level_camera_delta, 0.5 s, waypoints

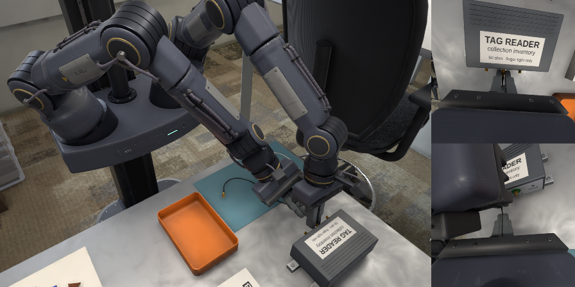R 193 621 452, 61 73 -33, -75 39 -53, 1. L 216 617 422, 4 98 -18, -82 -7 -57, 7. Base. Camera 662, -1 66 75, 100 2 0

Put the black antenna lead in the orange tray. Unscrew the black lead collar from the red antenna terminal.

R499500501500500500499 L499504502470500544493 B500500499
